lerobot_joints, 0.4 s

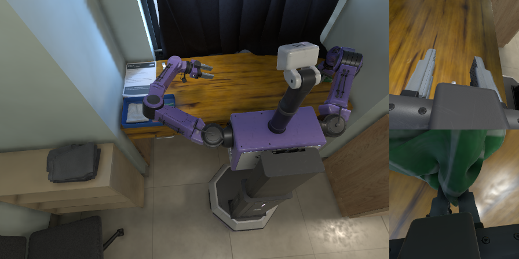R joints 118 24 -16 66 20 -58 30, 550 -510 28, 0 0 -100, -72 -69 0, 16. L joints 107 62 60 89 9 -75 -73, 536 196 205, 0 -91 -40, -100 0 0, 50. Torso joints 667. Base. Camera -342 318 1179, 47 0 -88, -8 -100 -4
{"right_j1.pos": 118.2, "right_j2.pos": 23.8, "right_j3.pos": -16.1, "right_j4.pos": 66.3, "right_j5.pos": 20.3, "right_j6.pos": -57.7, "right_j7.pos": 30.2, "right_grip.pos": 17, "left_j1.pos": 107.3, "left_j2.pos": 62.0, "left_j3.pos": 60.4, "left_j4.pos": 88.7, "left_j5.pos": 9.4, "left_j6.pos": -74.5, "left_j7.pos": -73.4, "left_grip.pos": 54, "t1.pos": 667.5, "forward.pos": 0.0, "left.pos": 0.0, "turn_left.pos": 0.0}

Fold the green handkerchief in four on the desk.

{"right_j1.pos": 118.2, "right_j2.pos": 23.8, "right_j3.pos": -16.1, "right_j4.pos": 66.3, "right_j5.pos": 20.3, "right_j6.pos": -57.7, "right_j7.pos": 30.2, "right_grip.pos": 6, "left_j1.pos": 107.3, "left_j2.pos": 62.0, "left_j3.pos": 60.4, "left_j4.pos": 88.7, "left_j5.pos": 9.4, "left_j6.pos": -74.6, "left_j7.pos": -73.4, "left_grip.pos": 54, "t1.pos": 667.5, "forward.pos": 0.2, "left.pos": 0.0, "turn_left.pos": 0.0}
